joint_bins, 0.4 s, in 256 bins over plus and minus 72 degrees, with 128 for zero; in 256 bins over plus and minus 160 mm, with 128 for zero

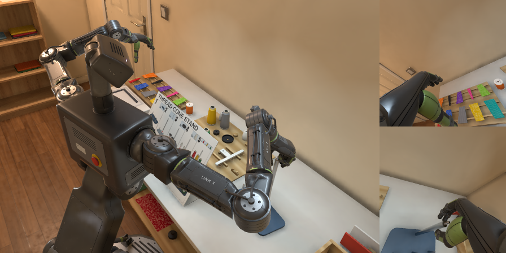R joints 84 94 -69 125 64 -94 74, 374 -465 240, 0 0 -100, 69 -72 -1, 24, tips 15 25 124, 24 65 125, 6 65 125, -10 41 60, -22 40 54. L joints 101 73 -79 104 71 -65 33, 543 371 330, 26 0 -96, -96 1 -26, 96, tips 15 12 123, 21 -106 124, 4 -106 125, -13 -107 122, -28 -104 102. Torso joints 453. Base. Camera -447 -720 1008, 62 49 -61, 64 -77 2

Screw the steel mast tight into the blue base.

136 142 117 113 169 170 32 59 128 129 128 128 128 128 128 128 128 128 128 130 128 128 130 127 128 128 128 128 128 128 255 128 128 128 128 128 128 128 128 128 128 128 128 128 128 128 129 128 128 128
